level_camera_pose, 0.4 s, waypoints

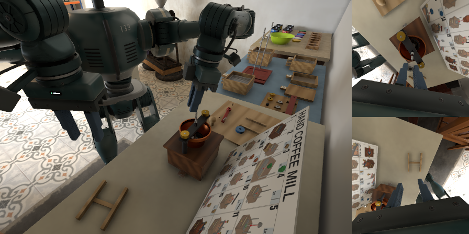R -181 239 255, -1 100 0, -100 -1 9, 40. L 42 276 405, -20 98 -3, 17 1 -99, 16. Base. Camera 512, -1 62 79, 100 2 0
R455560314499600500400499509040 L511569351480598497517501401016 B500500500

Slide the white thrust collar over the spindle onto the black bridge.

L513570351480598497517501401000
